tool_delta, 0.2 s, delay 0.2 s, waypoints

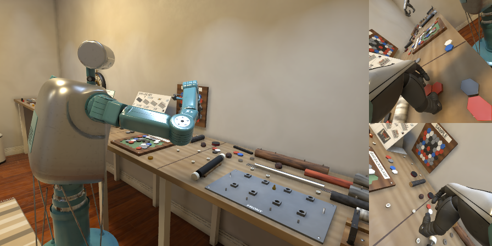R 64 257 1126, 2 100 4, 40 -4 91, 23, tips 17 21 106, 16 73 107, 6 44 74. L -600 426 1568, 4 100 -1, -94 4 34, 23, tips 17 -21 106, 16 -73 108, 6 -44 74. Base. Camera 446, 1 22 97, 100 -5 0

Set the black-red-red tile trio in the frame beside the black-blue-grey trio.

R501499500500500500499t501499501i500500500m500500500 L499500515500500501501t500500500i500500500m500500500 B500500500
